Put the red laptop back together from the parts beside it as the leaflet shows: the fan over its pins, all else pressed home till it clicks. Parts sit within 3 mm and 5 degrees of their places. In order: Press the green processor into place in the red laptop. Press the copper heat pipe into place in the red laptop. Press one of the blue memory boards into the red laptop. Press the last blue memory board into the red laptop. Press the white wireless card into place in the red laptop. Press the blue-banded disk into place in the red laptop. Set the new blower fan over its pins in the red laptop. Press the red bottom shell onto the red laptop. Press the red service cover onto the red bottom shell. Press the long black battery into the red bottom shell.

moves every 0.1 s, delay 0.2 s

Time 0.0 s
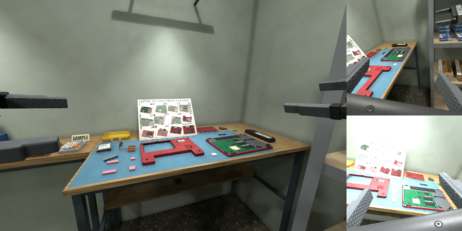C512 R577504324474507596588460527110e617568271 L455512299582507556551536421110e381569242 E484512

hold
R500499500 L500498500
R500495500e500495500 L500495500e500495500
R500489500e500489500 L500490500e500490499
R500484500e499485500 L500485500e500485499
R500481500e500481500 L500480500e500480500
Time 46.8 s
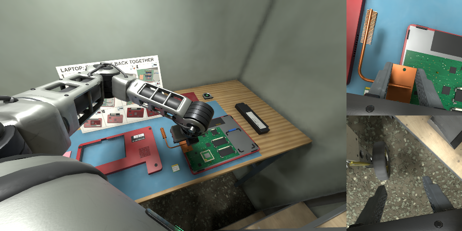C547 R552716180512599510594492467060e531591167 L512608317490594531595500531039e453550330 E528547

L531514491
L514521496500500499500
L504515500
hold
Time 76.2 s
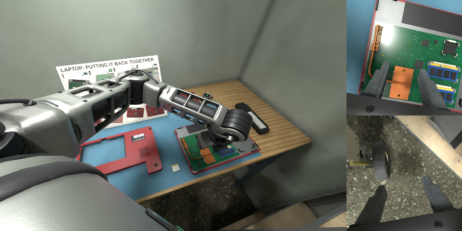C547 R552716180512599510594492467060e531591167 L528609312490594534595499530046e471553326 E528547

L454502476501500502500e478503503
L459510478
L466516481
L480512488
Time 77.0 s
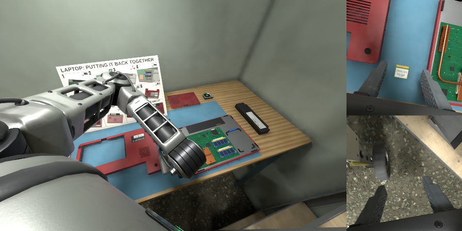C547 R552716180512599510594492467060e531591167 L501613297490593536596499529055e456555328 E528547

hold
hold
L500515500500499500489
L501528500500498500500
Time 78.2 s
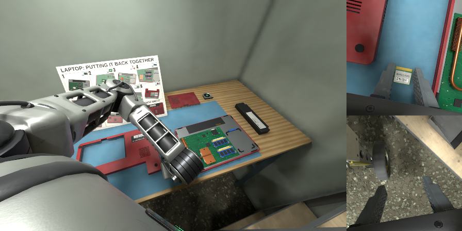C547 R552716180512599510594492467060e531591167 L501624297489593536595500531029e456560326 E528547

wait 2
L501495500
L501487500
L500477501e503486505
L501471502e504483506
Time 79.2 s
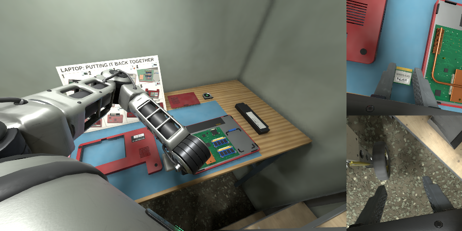C547 R552716180512599510594492467060e531591167 L504611300489593536595499531029e457553329 E528547

L538500533500500500500
L538500533
L538500532
L538500532
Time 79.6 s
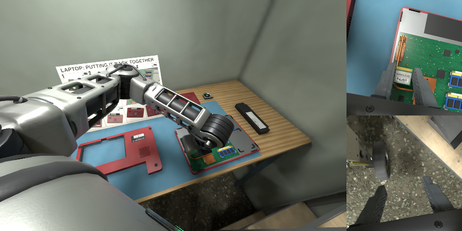C547 R552716180512599510594492467060e531591167 L520609313488593535595501531029e463549329 E528547

L538500533
L538500533
L536503531
L532507527501499499500
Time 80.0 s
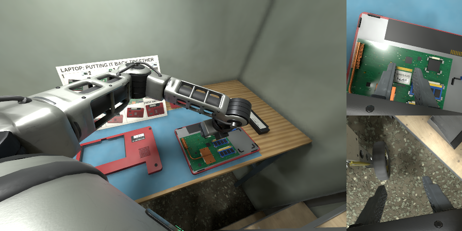C547 R552716180512599510594492467060e531591167 L536609327488593535595501531029e473548327 E528547

L521515517
L509521507
L502516502
L500506500500501500500
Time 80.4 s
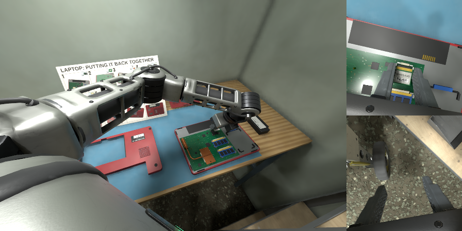C547 R552716180512599510594492467060e531591167 L547613336488593535595500532029e483548323 E528547

hold
hold
L500503500
L500506501
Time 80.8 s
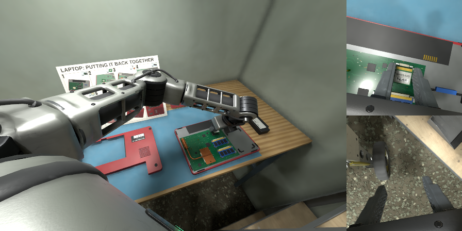C547 R552716180512599510594492467060e531591167 L548616337488593536595500531029e484550322 E528547

L500507500
L500506500
L500505500
L500505500
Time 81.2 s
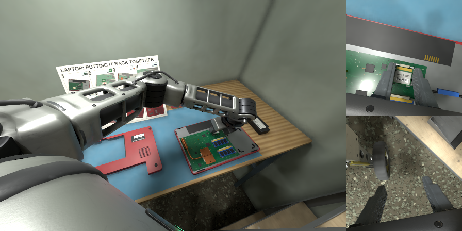C547 R552716180512599510594492467060e531591167 L548618337488593536595500532029e484551322 E528547

hold
hold
L500501500
L500500500500500500514
L500499500500500500510
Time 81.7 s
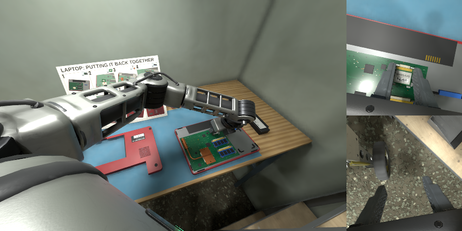C547 R552716180512599510594492467060e531591167 L548620337488593536595500532029e484552322 E528547

hold
hold
hold
L500496500
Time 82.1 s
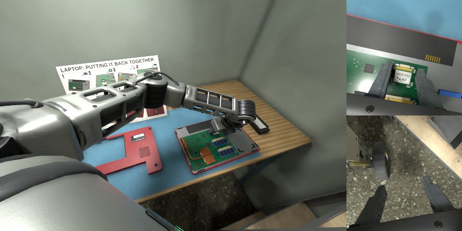C547 R552716180512599510594492467060e531591167 L548619337488593536595500531039e484552322 E528547

L500492500500500500468
L500493500
hold
hold
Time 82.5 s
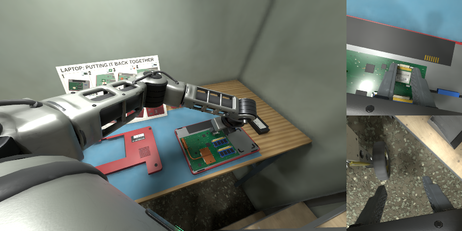C547 R552716180512599510594492467060e531591167 L548618337488593536595500532008e484551322 E528547

L500501500
L500504500
L500507500
L500508500
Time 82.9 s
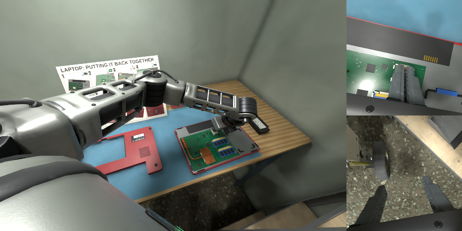C547 R552716180512599510594492467060e531591167 L548617337488593536595500532003e484551322 E528547

L500506500
L500506500
hold
hold
L500498500
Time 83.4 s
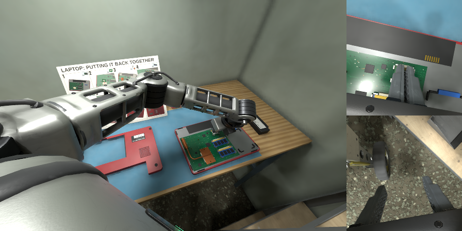C547 R553716180512599511594492467060e531591167 L548619337488592536595500532003e485552322 E528547

L499489500499500500504
L493477501
L484472500500499500505e483483512
L468481500e468485516
L453494501500499500506e456494516
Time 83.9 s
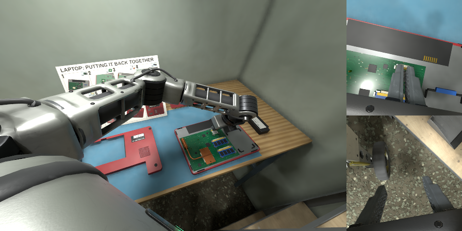C547 R552716180512599510594492467060e531591167 L546614337488593536595500531005e482549323 E528547

L445500501
L444500500500499500505
L445501500499498501500
L445501501499498501505
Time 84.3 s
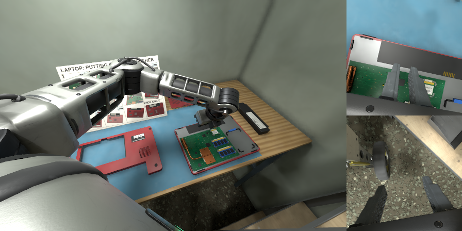C547 R552716180512599510594492467060e531591167 L528609337488593536595499533016e465545330 E528547

L445501501
L445501500500499500506
L445501500500498500500
L445500500500498501505e448489485
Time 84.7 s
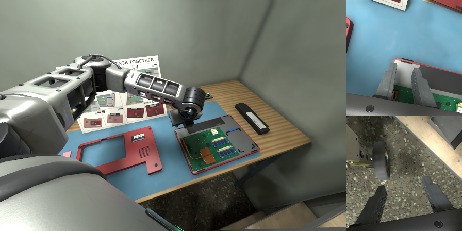C547 R552716180512599510594492467060e531591167 L504609337487593535594500535026e442544331 E528547

L446500501
L446500501500499500505
L445501500500498500500
L445500500500498501505
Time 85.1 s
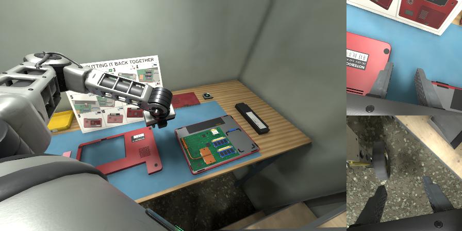C547 R552716180512599510594492467060e531591167 L480609338487593535593500536037e418540324 E528547

L446500499
L446500498500499500506
L445500496
L446500494500499500505
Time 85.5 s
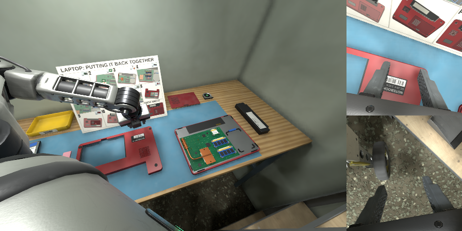C547 R552716180512599510594492467060e531591167 L456609338486593535592500538047e397536308 E528547

L446500490500498501500
L447500488500498501505e479486446
L447500486
L448500485500499500505
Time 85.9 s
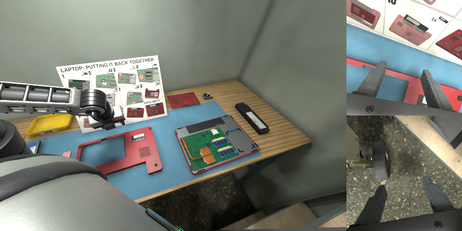C547 R552716180512599510594492467060e531591167 L432609335485593534592500540058e382528286 E528547

L447500485500498500500
L447500485500498500506
L447500485
L448500485500499500505
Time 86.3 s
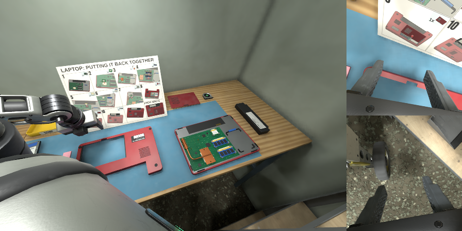C547 R552716180512599510594492467060e531591167 L409609329484593534591500542068e378521263 E528547

L448500485500498500500
L448500485500498500505e506485483
L448500485e506485489
L447500485500499500505e505486495
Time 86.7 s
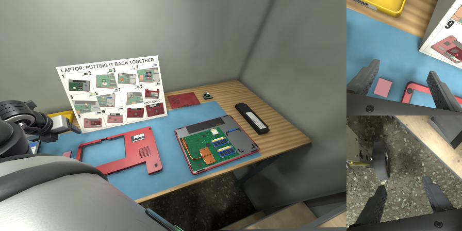C547 R552716180512599510594492467060e531591167 L386609322484593534590500544079e380513250 E528547

L447500485e503491498
L448501485500499501503e500501496
L453508486e497514493
L461515489e495523493
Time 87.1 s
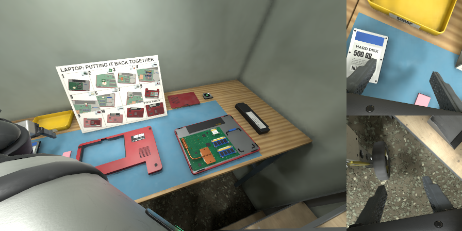C547 R552715180512599510594492467060e530591167 L363609316484593534589499545089e382507247 E528547

L477512494500500500500
hold
hold
hold
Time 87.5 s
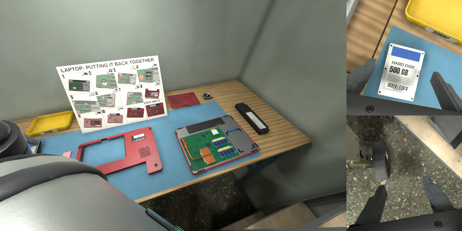C547 R552716180512599510594492467060e531591167 L347613311483593534589499546092e380515244 E528547

L501511500500501500489
L502521500500503500500
L502520500
L501512500
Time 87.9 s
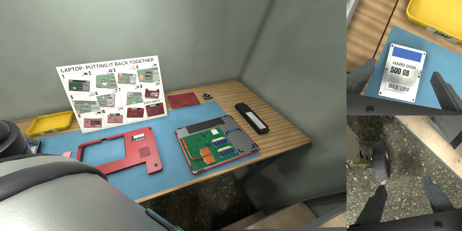C547 R552716180512599510594492467060e531591167 L347615311483593534589500546092e380516244 E528547

L500505499
hold
L500500500
L500500500500500500477
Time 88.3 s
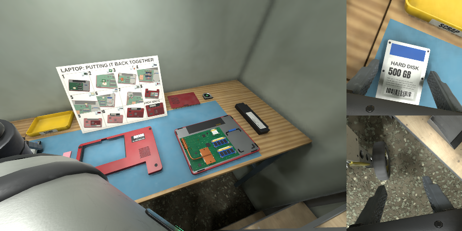C547 R552716180512599510594492467060e531591167 L347621311484593534590500544081e379519247 E528547

hold
hold
hold
hold
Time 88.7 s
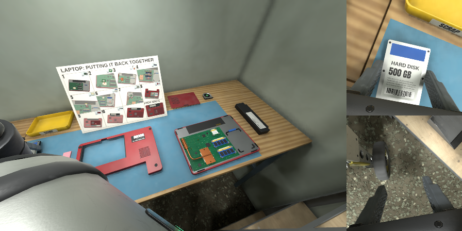C547 R552716180512599510594492467060e531591167 L347621311484593534590500544069e379519247 E528547

hold
L500489500
L500477500
L501472500e505487488
L500474500e505489488
L500484500e503494493
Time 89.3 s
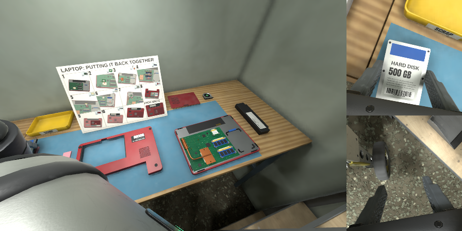C547 R552716180512599510594492467060e531591167 L347615311484593534590500544069e380516245 E528547

L500494500e501498498
hold
hold
L511500503500499500500
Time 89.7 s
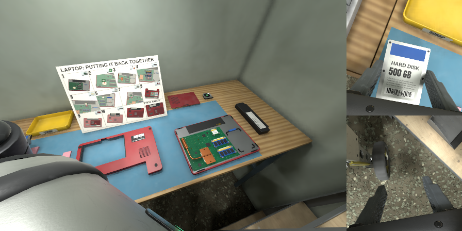C547 R552716180512599510594492467060e531591167 L347609311484593534590500544069e381513241 E528547

L523499506499497500500e502482513
L537498508499495500500e503477520
L548499510499494499500e503481517
L553499511500494499500e501494508
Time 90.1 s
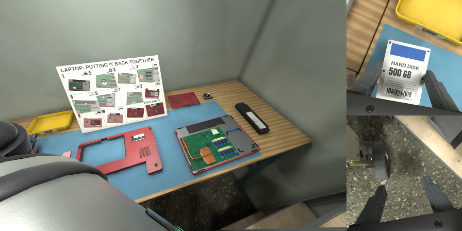C547 R552716180512599510594492467060e531591167 L354609312482593533588500547069e381509244 E528547

L552498511500493499500e497510499
L552497512500493500500e495516502
L551497512500493500500
L551498512500493500500
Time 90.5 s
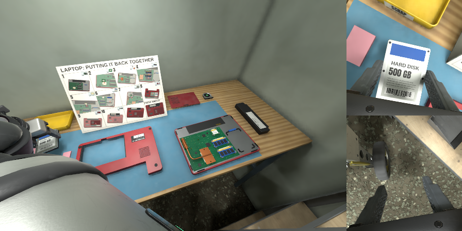C547 R552716180512599510594492467060e531591167 L377608317480593530584500555069e382507248 E528547

L551498512500493499500
L552498512500493499500
L552498512500493500500
L552498511500493500500
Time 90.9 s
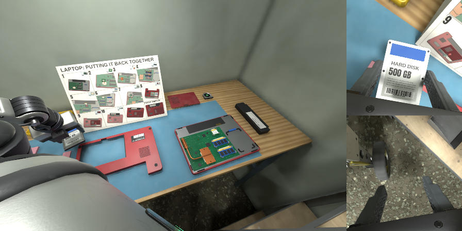C547 R552715180512599510594492467060e530591167 L399607322477593528578500563069e379514255 E528547

L552498511500493500500
L551498512500493500500
L551498512500493500500
L552497511500493500500
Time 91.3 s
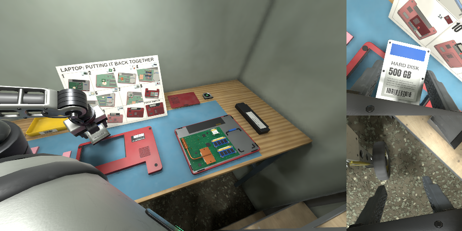C547 R552715180512599510594492467060e530591167 L419606327474593526571500570069e379523276 E528547

L552497511500494500500
L552498512500494500500
L552498512500493499500e543513548
L552498511500493500500
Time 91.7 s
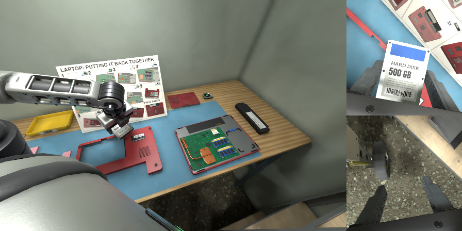C547 R552715180512599510594492467060e530591167 L445605332471593523563500578069e391533301 E528547

L551497511500494500500
L552498511500494500500
L548498511501494500500
L530498506
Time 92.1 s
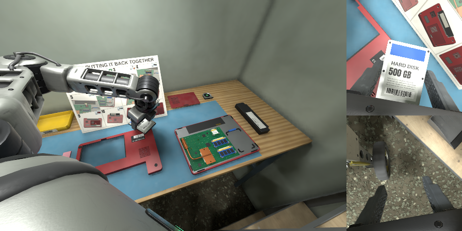C547 R552716180512599510594492467060e531591167 L467604337469593520555500584069e411539320 E528547

L510499502
hold
hold
hold
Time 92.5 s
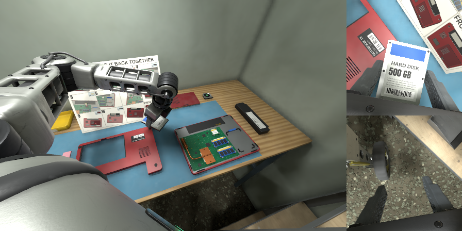C547 R552716180512599510594492467060e531591167 L478604339468593519551500586069e425542327 E528547

hold
B500500497
L500500500500499500500 B500500489
B500500477
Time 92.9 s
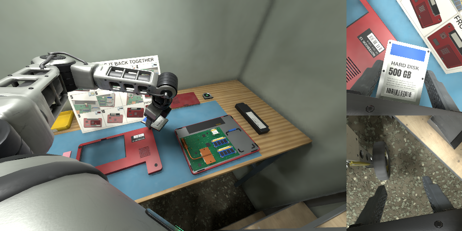C547 R552716180512599510594492467060e531591167 L478604339468593519551500586069e424542326 E528547

B500500465
L501499500 B500500454
B500500444
R499500499 L501500500500501500500 B500500436
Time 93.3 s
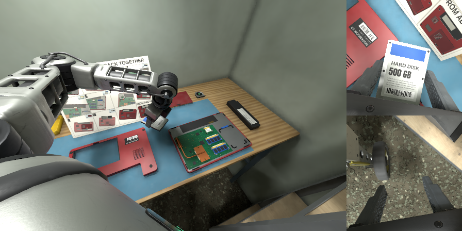C547 R552716180512599510594492467060e532591168 L478604339468593519550500586069e422542325 E528547

L501500500 B500500431
B500500427
B500500424
B500500423
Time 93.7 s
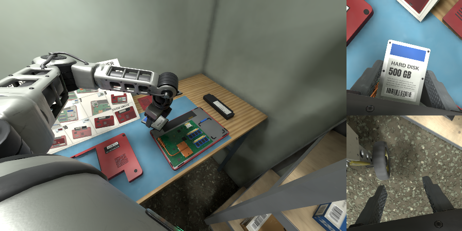C547 R552716180512599510594492467060e532591168 L478604339468593519551500586069e422542325 E528547

B500500425
B500500429
B500500435
B500500443
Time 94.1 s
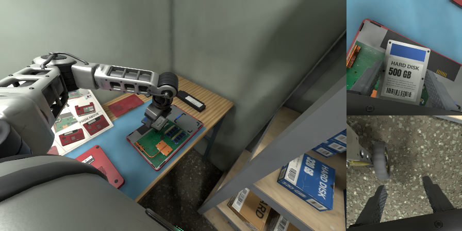C547 R552716180512599510594492467060e532591168 L478604339468593519551500586069e422542325 E528547

B500500452
B500500462
B500500473
R501500501 L499500500 B500500485
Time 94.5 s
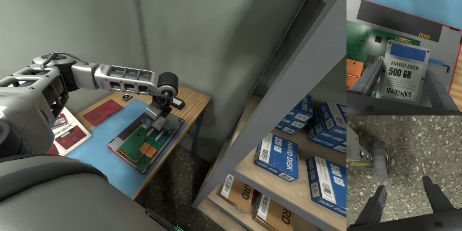C547 R552716180512599510594492467060e531591167 L478604339468593519551500586069e423542326 E528547

hold
L499500499
hold
hold
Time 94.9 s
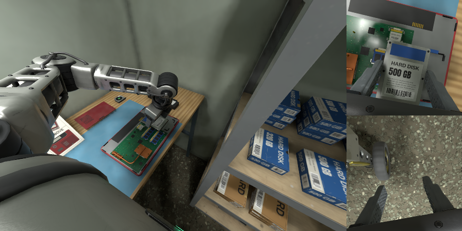C547 R552716180512599510594492467060e531591167 L478604339468593519551500586069e424542327 E528547

hold
L508505516
L515511530500499500500
L516515531
L513517524
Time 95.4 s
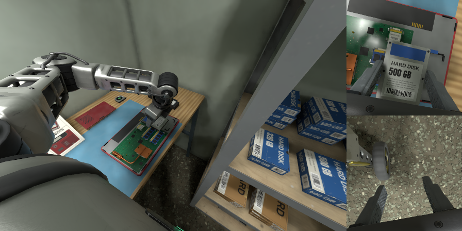C547 R553716180512599510594492467060e531591167 L479605342468593519551500586069e426542327 E528547

L507519514
L503520506
L500513501
L500504500
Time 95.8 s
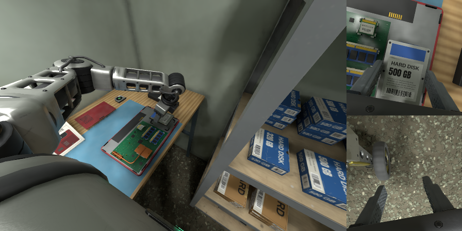C547 R552716180512599510594492467060e531591167 L484612352468593519550500586069e433546329 E528547

hold
hold
L502503499
L503506499
L502507500
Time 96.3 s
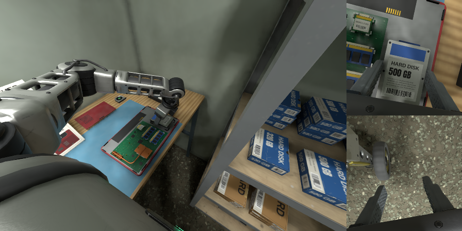C547 R552716180512599510594492467060e531591167 L484616353468593519550500586069e434547328 E528547

L501506500
L500506500
L500506500
L500506500
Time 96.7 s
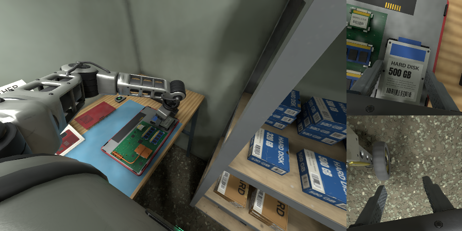C547 R552716180512599510594492467060e531591167 L485618352468593519550500586069e435548328 E528547

hold
hold
hold
L501505499
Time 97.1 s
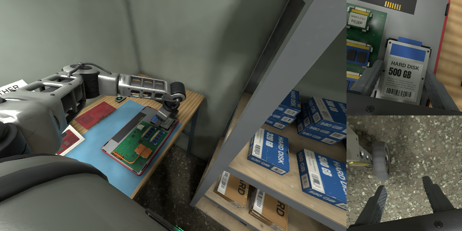C547 R552716180512599510594492467060e531591167 L485620353467592519550500586069e435549329 E528547

L501507500
L501507500
hold
hold
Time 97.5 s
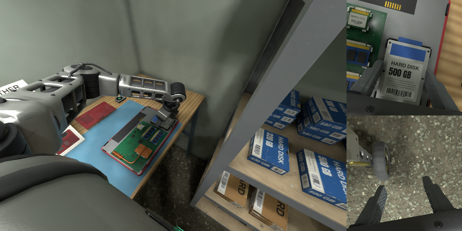C547 R553716180512599511594492467060e531591168 L485620353467592520550500586069e436549329 E528547

L501504500
L501502500499500499514
L501501500499500499510
hold
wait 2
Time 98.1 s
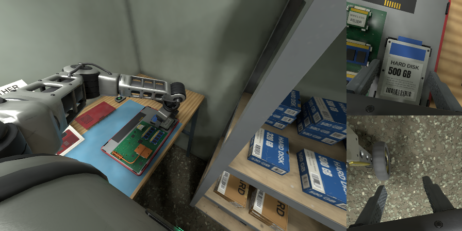C547 R552716180512599510594492467060e531591167 L485620353467593519550500586079e435549328 E528547

hold
hold
hold
L499501499
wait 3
